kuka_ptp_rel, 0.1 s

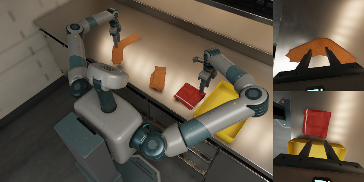R joints 111 34 -109 99 -74 81 -29, 615 -172 1033, 0 0 -100, 100 0 0, 50. L joints 109 58 -122 64 106 -81 -59, 650 613 974, 0 0 -100, 87 49 0, 60. Torso joints 696. Base. Camera -229 -490 2060, 43 47 -77, 67 -74 -7

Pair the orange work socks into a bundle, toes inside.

R: PTP_REL {A1 0.00, A2 0.04, A3 -0.01, A4 0.06, A5 -0.02, A6 -0.02, A7 0.02}
L: PTP_REL {A1 -0.60, A2 -0.16, A3 -0.62, A4 -0.18, A5 0.36, A6 1.10, A7 -0.18}
